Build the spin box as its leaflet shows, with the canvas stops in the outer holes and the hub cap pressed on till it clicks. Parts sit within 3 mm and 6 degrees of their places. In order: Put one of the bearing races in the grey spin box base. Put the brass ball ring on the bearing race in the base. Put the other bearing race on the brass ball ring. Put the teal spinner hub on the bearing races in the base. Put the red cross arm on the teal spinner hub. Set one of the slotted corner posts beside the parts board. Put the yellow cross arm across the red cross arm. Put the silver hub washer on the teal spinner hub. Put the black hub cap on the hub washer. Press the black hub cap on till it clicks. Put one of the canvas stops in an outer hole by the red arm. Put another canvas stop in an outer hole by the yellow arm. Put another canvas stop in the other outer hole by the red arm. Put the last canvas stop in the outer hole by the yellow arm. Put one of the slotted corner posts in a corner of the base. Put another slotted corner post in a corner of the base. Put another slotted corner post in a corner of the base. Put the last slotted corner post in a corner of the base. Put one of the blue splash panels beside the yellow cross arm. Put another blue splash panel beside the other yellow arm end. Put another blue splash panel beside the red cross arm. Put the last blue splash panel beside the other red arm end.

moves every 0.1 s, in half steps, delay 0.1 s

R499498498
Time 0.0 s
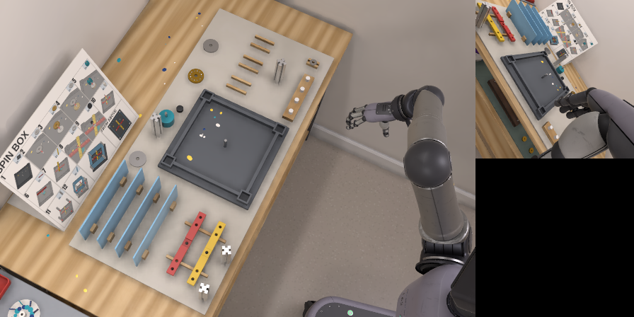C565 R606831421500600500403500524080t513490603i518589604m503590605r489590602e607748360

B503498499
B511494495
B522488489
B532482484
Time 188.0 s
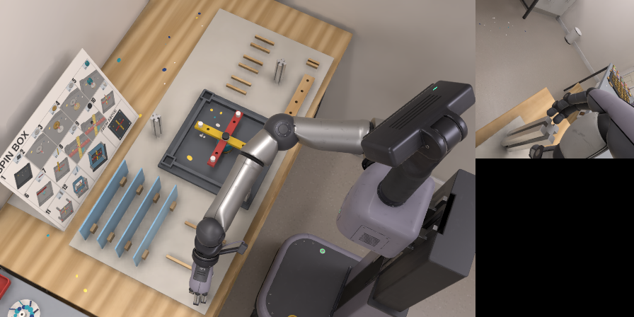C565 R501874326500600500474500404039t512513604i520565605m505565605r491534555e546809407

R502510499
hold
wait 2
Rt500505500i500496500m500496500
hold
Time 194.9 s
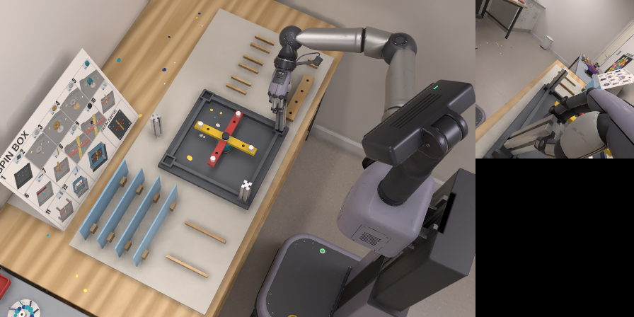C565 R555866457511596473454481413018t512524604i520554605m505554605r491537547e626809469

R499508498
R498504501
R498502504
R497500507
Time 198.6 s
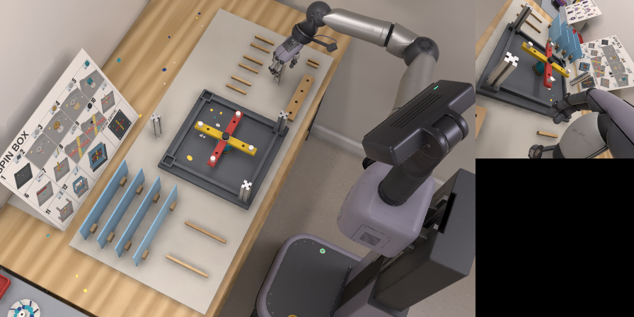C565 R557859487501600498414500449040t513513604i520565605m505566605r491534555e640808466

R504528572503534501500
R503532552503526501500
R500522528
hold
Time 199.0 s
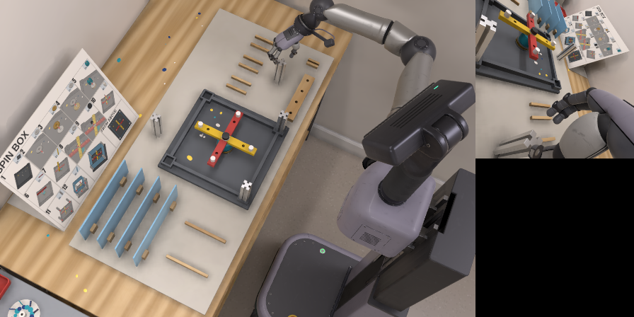C565 R558864499500600499406500466040t513513604i520565605m505566605r491534555e638808466

R498504501
hold
hold
hold
R500510500502502499500
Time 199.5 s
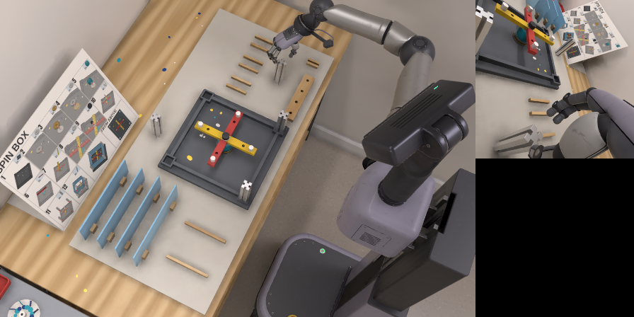C565 R558865500500600500405500468040t513513604i520565605m505566605r491534555e638808467

R499522503
R499534503
R499540503
R500542500
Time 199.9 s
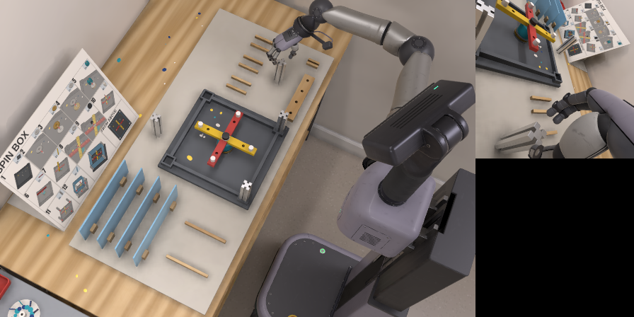C565 R558868500500600500405500469040t513513604i520565605m505566605r491534555e637809467

R501542497
R501532497
R501522497
hold
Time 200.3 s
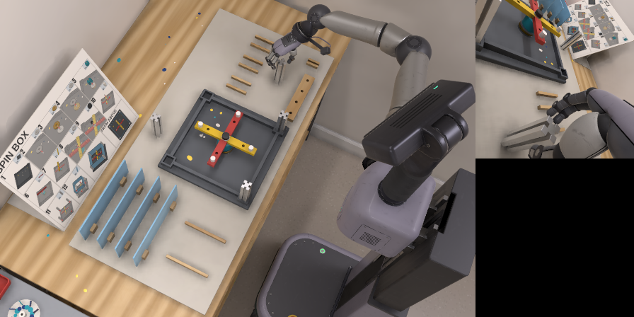C565 R558875500500600500405500469040t513513604i520565605m505566605r491534555e635809467

hold
hold
hold
Rt500505500i500495500m500495500
hold
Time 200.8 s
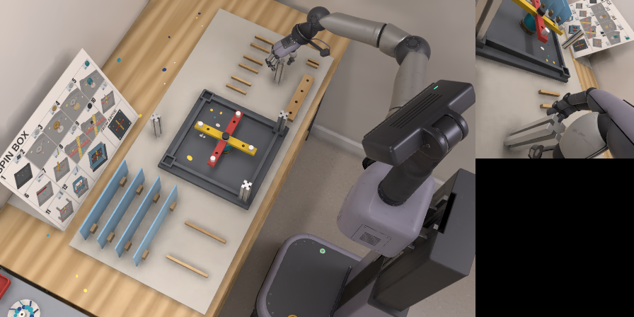C565 R558876500500600500405500469040t513513604i520565605m505565605r491534555e635809467

Rt500505500i500495500m500495500
Rt500504500i500494500m500495500
Rt500504500i500494500m500495500
Rt500504500i500494500m500495500
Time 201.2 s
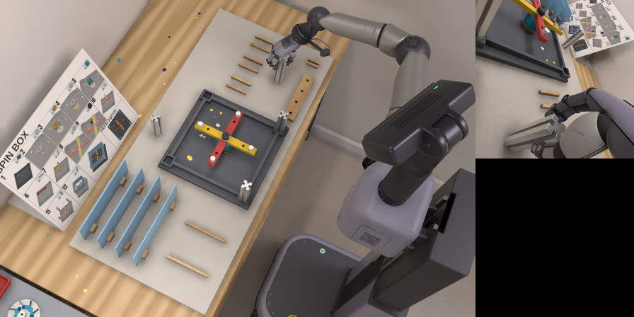C565 R558876500500600500405500469027t513518604i520558606m505559605r491534555e635809467

Rt500504500i500494500m500495500
Rt500504500i500494500m500495500
Rt499500500i500499500m500497500
Rt500509498i499495498m500497498r500500499
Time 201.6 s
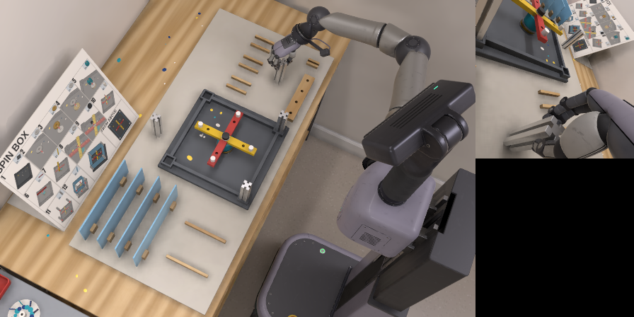C565 R558876500500600500405500469021t513520605i520553606m505554606r491534555e635809467

Rt501519495i499492497m500494497r500500497
Rt503525492i498489496m500491496
R499490498i498489496m500491496
R496472498500502500500t503524492i498487496m500489496r500500498
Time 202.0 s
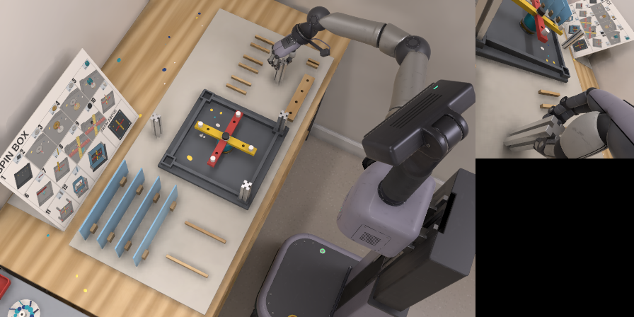C565 R558876500500600500405500469018t512522605i520553606m505553605r491534553e635809467

R482454492498508501500t503523492r500500498
R458440483496520505500r500500498
R431440474493530509500
R412450466492538510500r500501498
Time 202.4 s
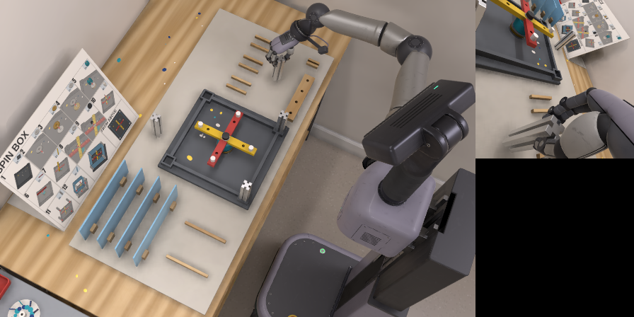C565 R554869499499600499403499475018t513522605i520553606m506553605r491534551e636809467

R401462463491542512500
R399472460491544512500
R398478461489544513500r500501498
R399482460489544513500
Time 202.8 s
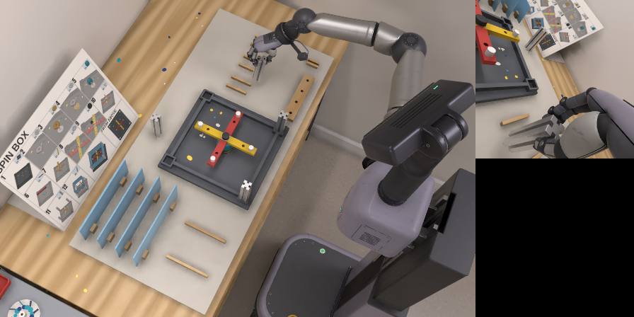C565 R538864494492600495400492498018t513522605i520553606m506553605r491535549e632807468

R398484461489544513500
R398488461491544512500
R399492460491544512500e433488505
R404500460489544513500e429494503
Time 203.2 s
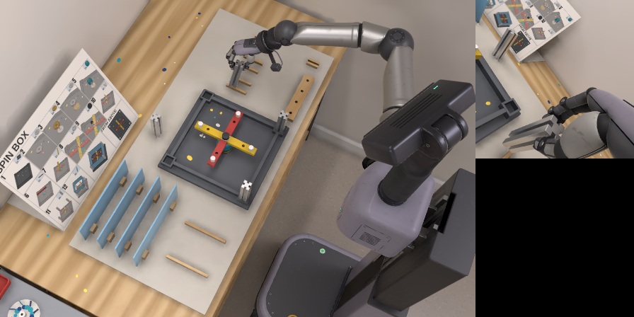C565 R521862488484598493404486523018t513522605i520553606m506553605r491536547e623805470

R417508466491538512500
R437518472493528511500
R459520482497518507500
R479514489498510504500
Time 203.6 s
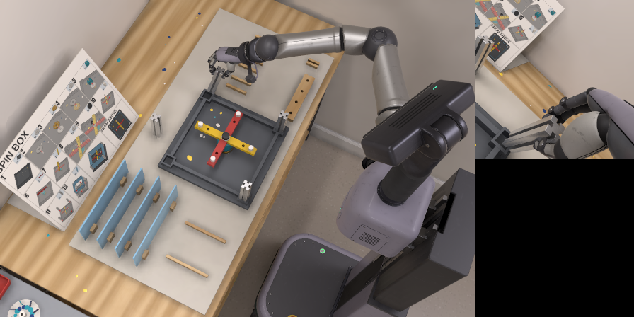C565 R508864483477597492411482542018t513522605i520553606m506553605r491536547e612804470

R492504495
hold
hold
hold
Rt504523492m498489495
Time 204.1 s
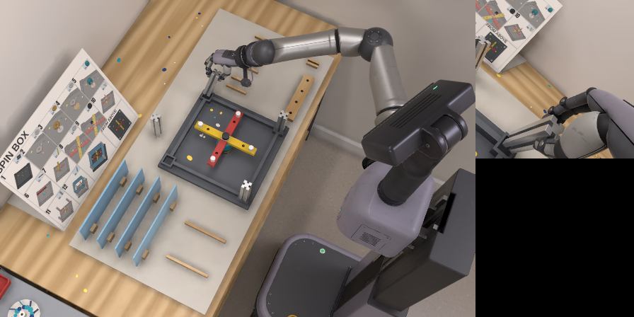C565 R506865482476597492413482545018t513522605i520553606m506553605r491536547e609805470

hold
R503498498
hold
hold
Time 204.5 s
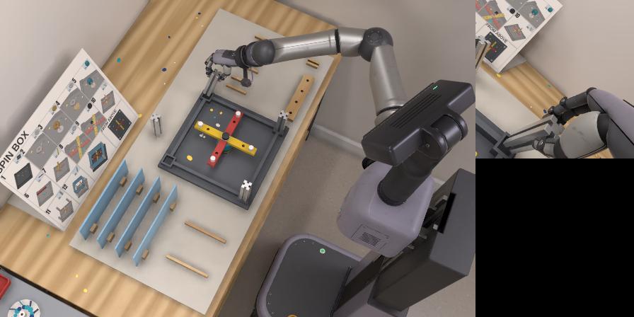C565 R506865482476597492413482545018t514522605i520553606m504553605r491536547e609805470

hold
hold
R496504498498494501500
R495508499497488502500
R493512500497488502500
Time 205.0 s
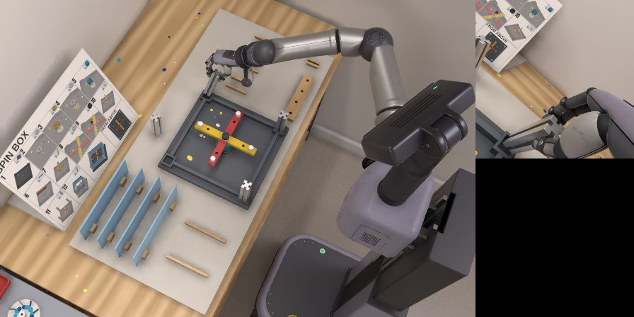C565 R507865482475597491412482545018t514522605i520553606m504552605r491536547e609805470

R496512498498492501500
R499510498
R501506497t501523492m501491496
R504502500
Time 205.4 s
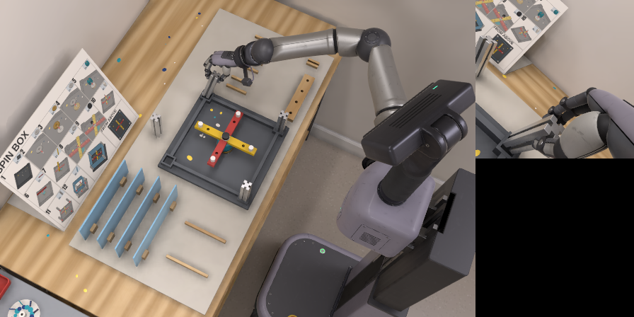C565 R506868482475596489410482540018t514522605i520553606m504552605r491536547e608806469

R507500500
R510500501
R509498499
R506498499502500499500
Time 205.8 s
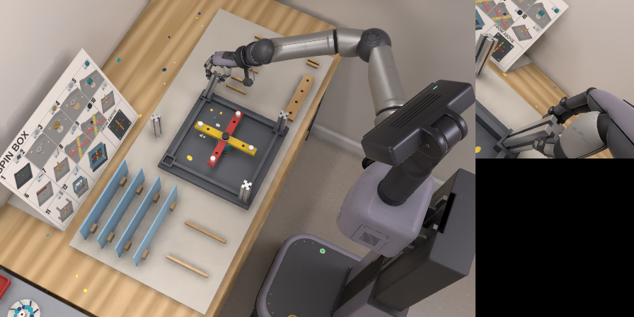C565 R507868483476596489410482540018t513522605i520553606m506553605r491536547e608806469

R501500497502500496500
R491500493504500488500
R483502491507500480500
R477506488508500474500
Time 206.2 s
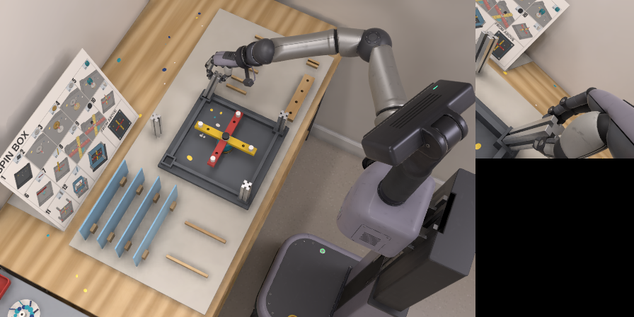C565 R507869483477597490410483540018t513522605i520553606m506553605r491536547e608806469

R474510488508500474500
R474512488508500474500
R475512489507500477500
R480510491506500483500
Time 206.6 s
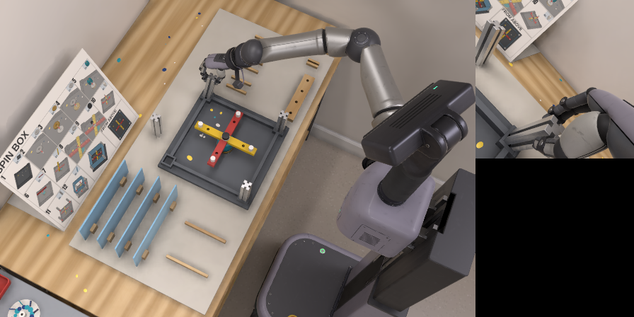C565 R503870481491599494408494540018t514522605i520553606m506553605r491536547e599804468

R486508492504500488500
R492504495503500493500
R498500497502500496500
hold
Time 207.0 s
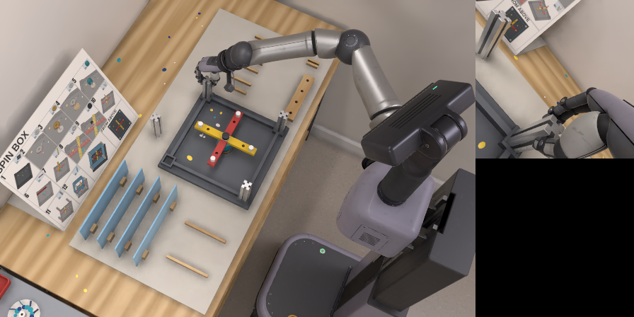C565 R501872480500600496408501540018t514522605i520553606m506553605r491536547e593803466

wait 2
Rt501512497i499493498m499495498
R499496498t501500500i500499500m500499500
R499494498t500499500i500502500m500501500
R501492497t500498500i500503500m500503500
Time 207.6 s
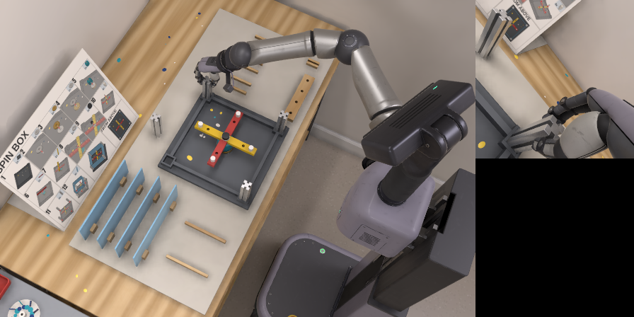C565 R501872480500600497408501540020t514520605i520553606m506553605r491536547e593803466

R501480497t500497500i500504500m500504500
R500464496t500493500i500509500m500508500r500499502
R491444489t499492500i500510500m500510500r500499504
R477430477t499495499i500508499r500498505
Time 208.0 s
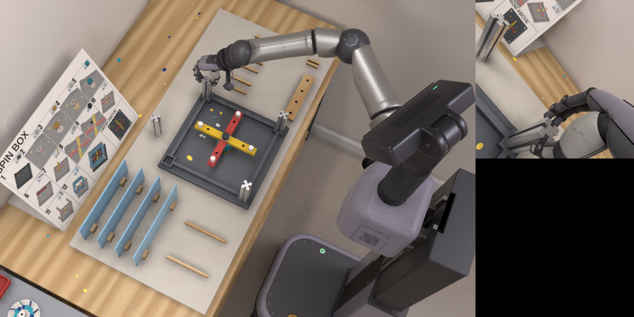C565 R500869480500600497408501540032t514516605i520560606m506560605r491535548e593802466

R450436455r500499505e465480484
R426452435503502501500t499500500r500499504e434486472
R408472420r500500503
R399486413504502500500
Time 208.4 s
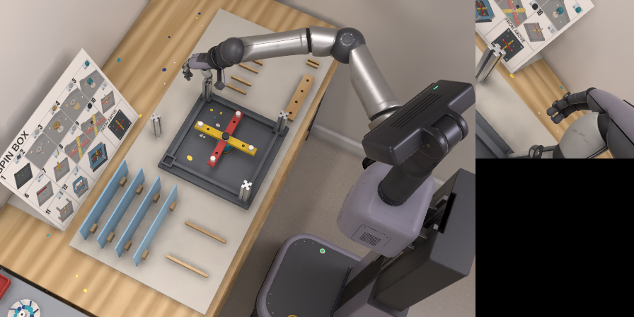C565 R492859473500600497408501540041t513512604i520566605m506566605r491534554e589798464

R397496410503502501500i499499500
R400504411503502501500
R404512413503502501500e405524422
R411520420503502501500e411534418
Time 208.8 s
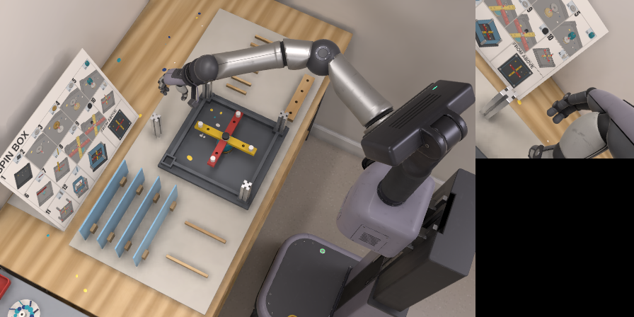C565 R475859460500600499409501541040t512512605i520566605m506566605r491534555e572798454

R430530437503502501500e434536428
R454532458e452536447
R477524477e475524470
hold
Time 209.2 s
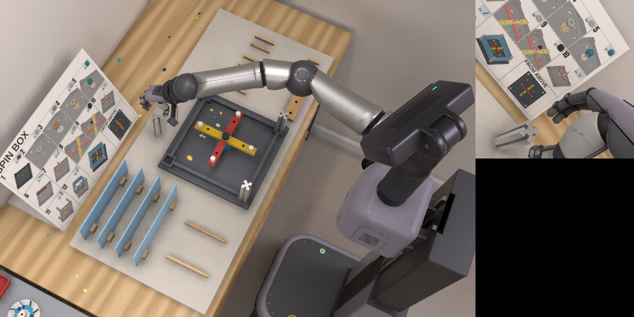C565 R464864450501600500409501542040t512512605i519565605m506566605r491534555e560804442

hold
hold
hold
R501510497
R500522500
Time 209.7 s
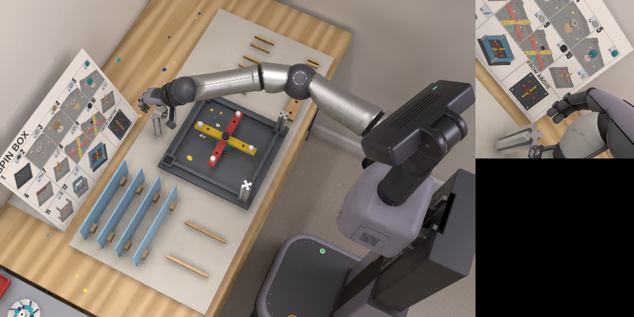C565 R464865449500600500409500542040t512512605i519565605m506566605r491534555e559805440

R500536500
R500540500
R501542497
R501540497
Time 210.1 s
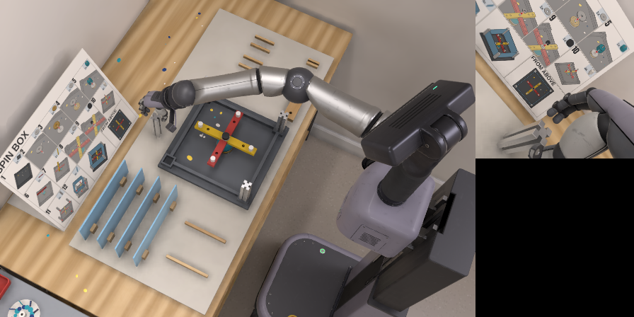C565 R463871450500600500409500542040t512512605i519565605m506566605r491534555e558808439

R503532498
R502522499
hold
hold
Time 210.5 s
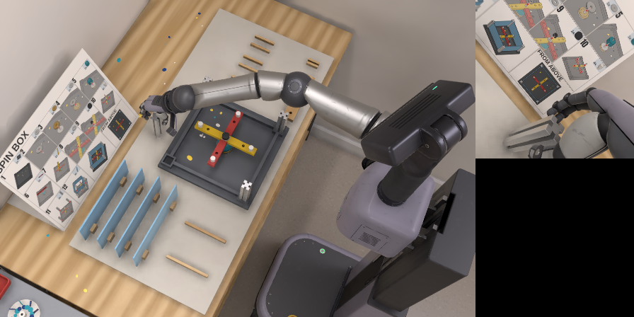C565 R464876450500600500409500542040t512512605i519565605m506566605r491534555e557811438

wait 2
Rt500505500i500495500m500495500
hold
Rt500505500i500495500m500495500
Rt500505500i500495500m500495500
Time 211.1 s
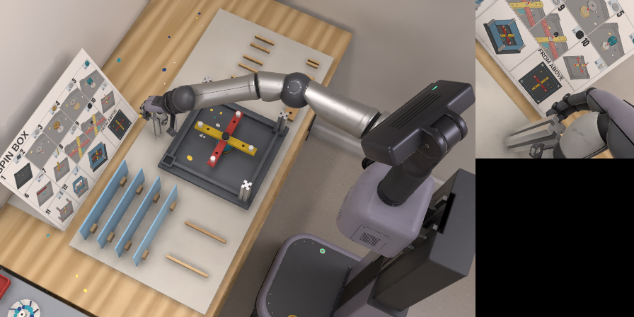C565 R463876450500600500409500542034t512516605i519562605m506562605r491534555e557812438

Rt500505500i500495500m500495500
Rt500505500i500495500m500495500
Rt500506500i500495500m500494500
Rt500505500i500495500m500494500
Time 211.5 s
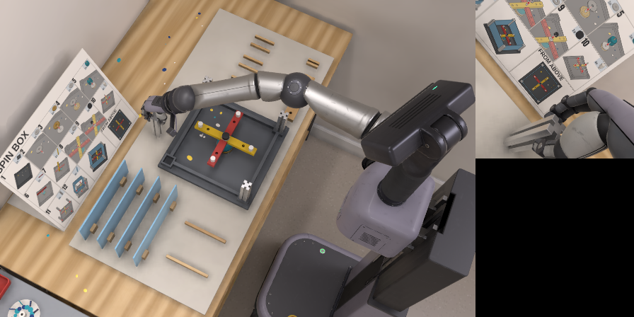C565 R463876450500600500409500542023t513521605i519556605m506556605r491534555e557812438

Rt500505499i500498500m500498499
Rt501514496i499495498m499495497r500500498
Rt502522492i499491497m499491496
Rt502523491i499489496m499489495r500500497
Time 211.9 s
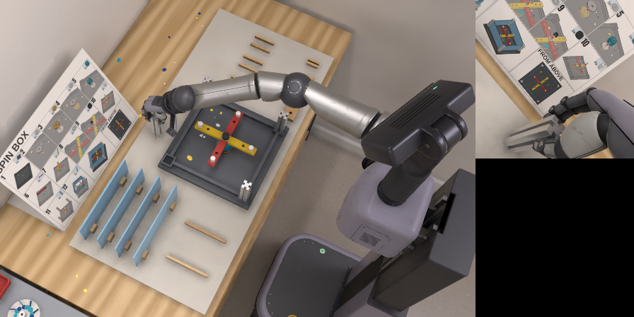C565 R463876450500600500409500542020t513522605i520555606m506555606r491534555e557811438

R502486496t502523491i499487496m500488495
R503468493r500500498
R507446477505502501500t502522492r500500498
R519430449512502504500r500500498e519436524
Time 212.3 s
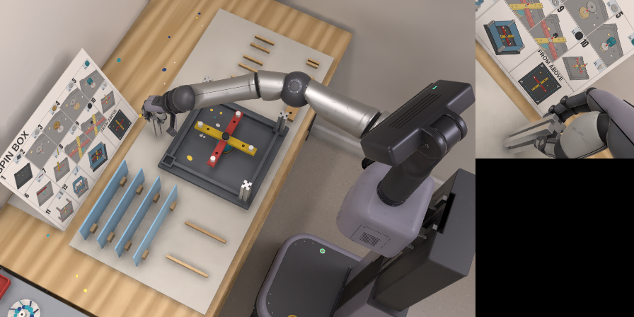C565 R463875450500600500409500542018t513524604i520554605m506555605r491534552e557810438

R531428419518502508500
R542440391524502509500t503523492m498488495r500501498
R547458376527504510500
R548476369528504509500
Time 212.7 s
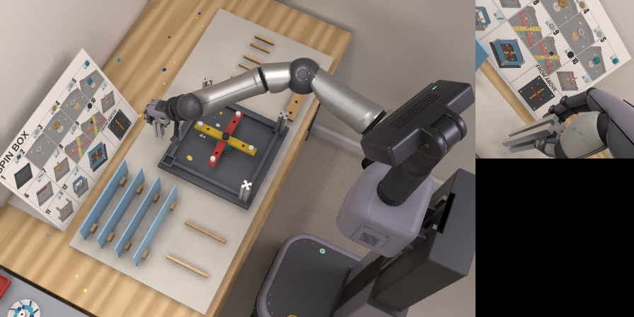C565 R467864439497600509410493543018t512524604i521554605m506555605r491534550e560799441

R541496385524504509500r500501498e483470464
R530514414517502506500
R520522448511502503500
hold
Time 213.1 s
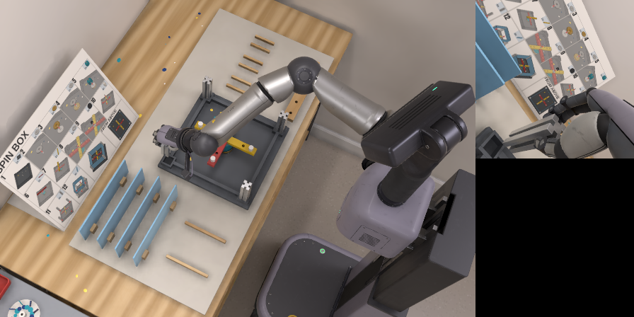C565 R474863421492597523411483543018t513524604i520554605m505554605r491536548e558792436

hold
hold
hold
R500504500501498502500
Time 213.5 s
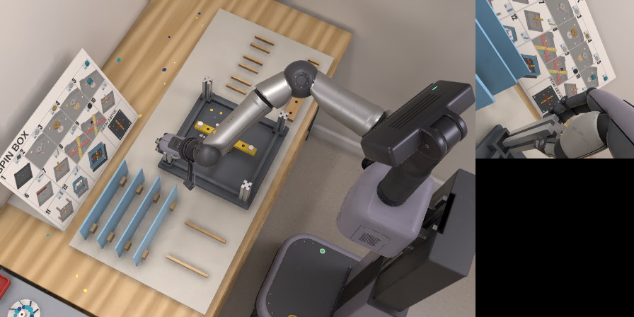C565 R475865418492596525412482543018t513524604i520554605m505554605r491536547e557793434

R500510500502498503500
R501516502
R502514499
R502512499
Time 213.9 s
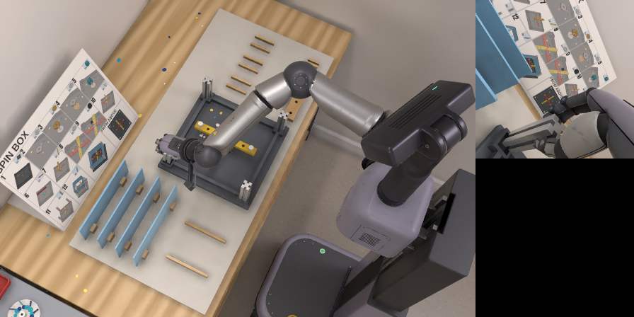C565 R475867419491596526411480542018t513524604i520554605m505554605r491536547e557794434

R501508497
R503504493
R504500491
R506498490
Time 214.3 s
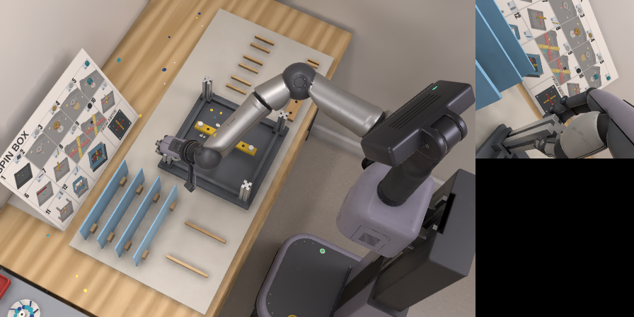C565 R475869418491596526411480542018t513524604i520554605m505554605r491536547e556795434

R506498490
R503500493
R501500497496500498500
R498502508488500496500
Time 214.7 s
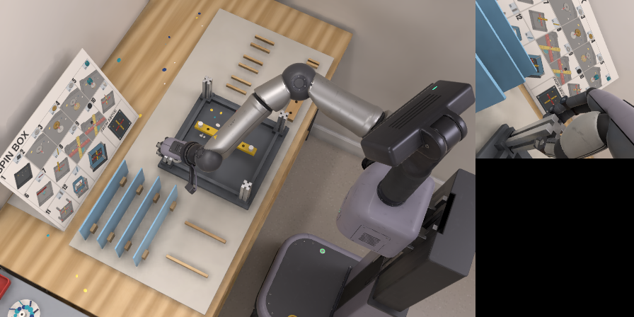C565 R475869417490596526411480542018t513523605i520554605m505554605r491536547e556795434

R496502516480500493500
R494506522474500492500
R494506525474500492500
R493510523474500492500
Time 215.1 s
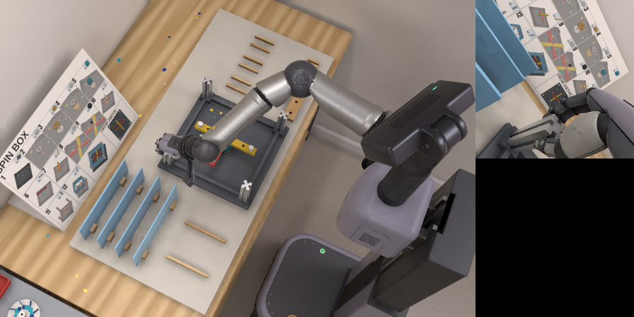C565 R474870420494599515411488544018t513523605i520554605m505554605r491536547e557795436

R493510523477500493500
R494510517483500494500
R497506514489500497500
Ri497487496m500489496
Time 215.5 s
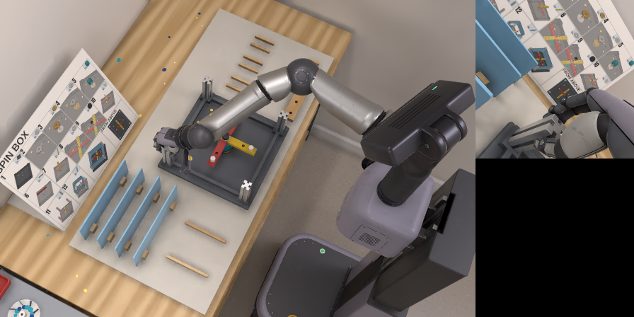C565 R473872423498600503411497545018t513523605i520554605m505554605r491536547e559798439

R501500502497500499500
hold
hold
hold
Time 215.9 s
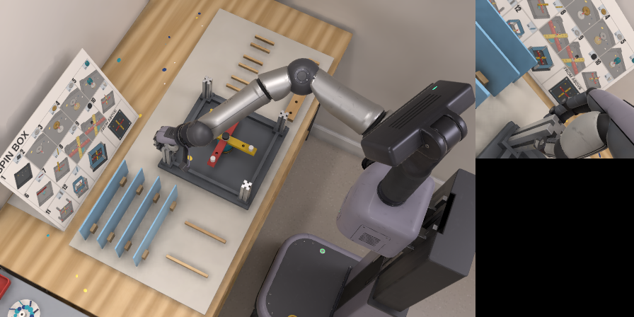C565 R473872424499600501411498545018t513523605i519554606m505554605r491536547e559799440

R501496497t502518495i499490497m500492497
Rt501506499i500497499m500497499
R501494497t500499500i500501500m500501500
R501492497t500498500i500502500m500502500
R502484499t500497500i500503500m500503500
R502472499t500497500i500504500m500504500
R502454499t500493500i500508500m500508500r500499504e510482508
